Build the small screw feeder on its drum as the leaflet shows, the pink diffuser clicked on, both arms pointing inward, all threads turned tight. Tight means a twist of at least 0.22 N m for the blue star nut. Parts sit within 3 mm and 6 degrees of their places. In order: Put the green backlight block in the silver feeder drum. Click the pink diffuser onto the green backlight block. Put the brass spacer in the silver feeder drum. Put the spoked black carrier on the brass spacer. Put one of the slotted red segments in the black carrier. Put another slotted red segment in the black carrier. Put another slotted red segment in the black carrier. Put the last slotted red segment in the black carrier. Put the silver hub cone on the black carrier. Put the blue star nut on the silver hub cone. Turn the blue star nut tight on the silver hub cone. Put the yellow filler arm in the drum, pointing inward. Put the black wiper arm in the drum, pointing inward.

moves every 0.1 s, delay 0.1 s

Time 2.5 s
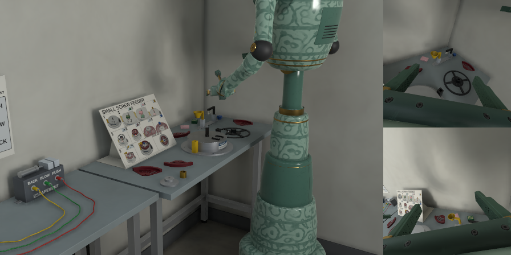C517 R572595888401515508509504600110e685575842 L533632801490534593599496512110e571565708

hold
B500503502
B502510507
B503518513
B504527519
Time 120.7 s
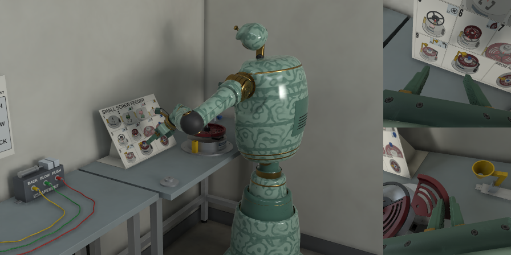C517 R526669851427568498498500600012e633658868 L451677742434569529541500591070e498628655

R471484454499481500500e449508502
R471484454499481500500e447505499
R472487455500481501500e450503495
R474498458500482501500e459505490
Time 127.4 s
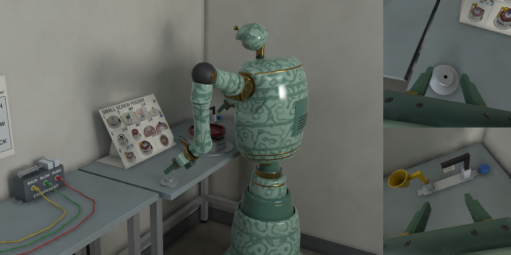C517 R544677889445569546565500576069e643661860 L475689681438568539554500584057e510580648

hold
L499502501
L496510504
L493520506
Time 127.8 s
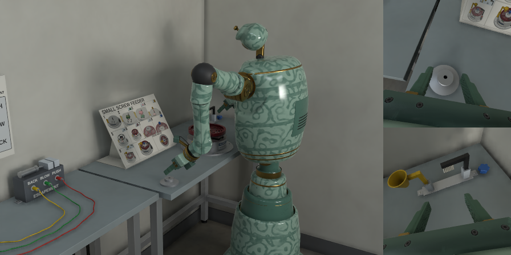C517 R544677889445569547565500576069e643661860 L475690681438568539554500584057e509580648

L494524505
L497522503
L499512501
L500503500
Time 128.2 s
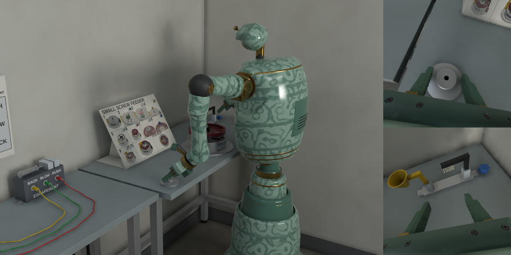C517 R544677889445569547565500576069e643661860 L473699683439568539554500584057e507590647

hold
L500500500500500500460
L500500500500500500460
L501500500500500500460
L501501500500500500490
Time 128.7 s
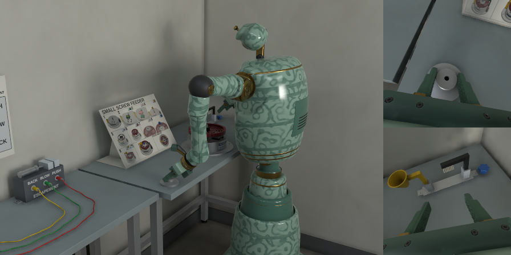C517 R544677889445569547565500576069e643661860 L472699683438568539554500584041e507591646

L501501500500500499490
L501501500500500499490
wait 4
L501488499500501500500
L501474500500502500500
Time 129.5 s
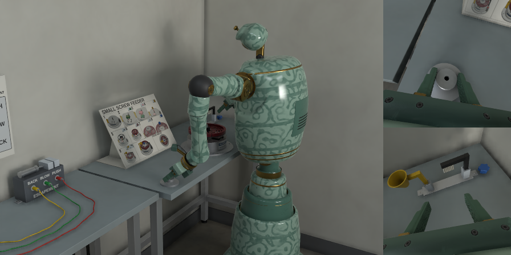C517 R544677889445569547565500576069e643661860 L473699683438568539554501584041e507591646

L500460503500504500500
L499452506500506500500
L497451515501508500500
L494455525501510500500
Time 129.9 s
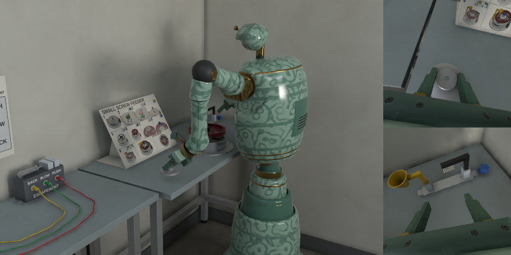C517 R544677889445569547565500576069e643661860 L472683684441569542558501581041e511575650

L491463535500512500500
L489471543500513501500
L488481548501513501500
L487489551501514500500e486501508
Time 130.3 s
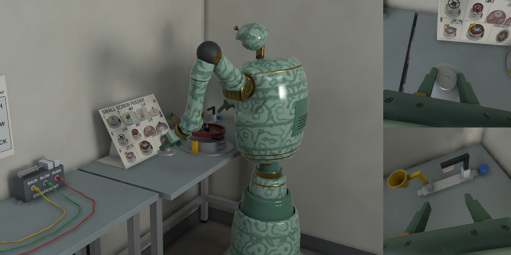C517 R544677889445569547565500576069e643661860 L469667699449569551571501570041e514560657

L487494552500513500500e480508507
L487497552500513501500e477513506
L489498553501513501500e474515508
L493499553501513500500e472514513
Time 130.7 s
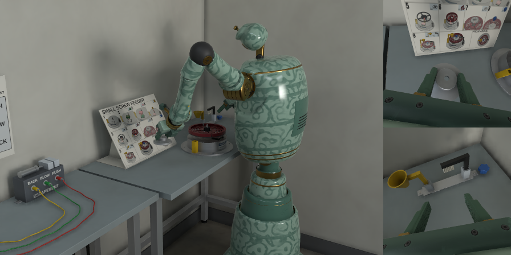C517 R544677889445569547565500576069e643661860 L463664721460569561584501554041e506563661

L500499553501514500500e471510520
L508499553500514501500e472505527
L518499551500514501500e474500534
L526500547501514500500e477496538
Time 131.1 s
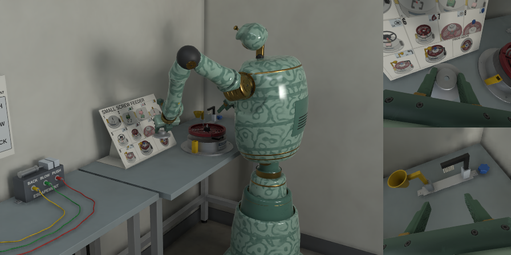C517 R544677889445569547565500576069e643661860 L463665745474569568593501536041e494566670

L533499543501514500500e481495539
L538499540501513500500e485497535
L540499538501513500500e486503530
L540500537501513500500e486506528
